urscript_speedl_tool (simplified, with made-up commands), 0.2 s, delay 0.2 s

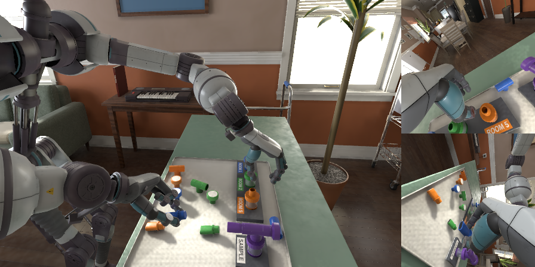R -78 445 460, 69 71 -9, 14 0 99, 10, tips 21 36 153, 23 78 155, 9 56 79. L 193 462 634, 0 100 0, -99 0 11, 42, tips 21 -27 153, 30 -89 155, 6 -89 154. Base. Camera 592, -1 43 90, 100 3 0

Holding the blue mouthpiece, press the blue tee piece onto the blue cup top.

right: speedl(in_tool([0.000, 0.000, 0.000, 0.00, 0.00, 0.00]), a=5)
right: rq_move(255)
right: set_thumb([0.000, 0.000, 0.000])
right: set_index([0.000, 0.000, 0.000])
right: set_middle([0.000, 0.000, 0.000])
left: speedl(in_tool([0.189, -0.049, 0.055, 0.00, 0.00, 0.00]), a=5)
left: rq_move(165)
left: set_thumb([0.000, 0.000, 0.000])
left: set_index([0.000, 0.000, 0.000])
left: set_middle([0.000, 0.000, 0.000])
set_base([0.000, 0.000, 0.00])
